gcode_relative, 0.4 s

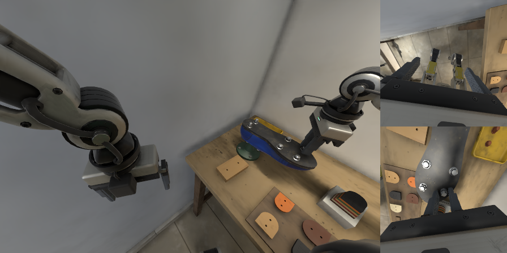R 303 -432 163, 0 0 -100, 79 -62 0, 24. L 271 68 182, 0 0 -100, 0 -100 0, 110. Base. Camera 122 -17 492, 72 -15 -67, -21 -98 0

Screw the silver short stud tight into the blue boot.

T1 G91 G1 X0.3 Y-0.1 Z2.3 A0.4 B-0.1 C37.6 S23.7
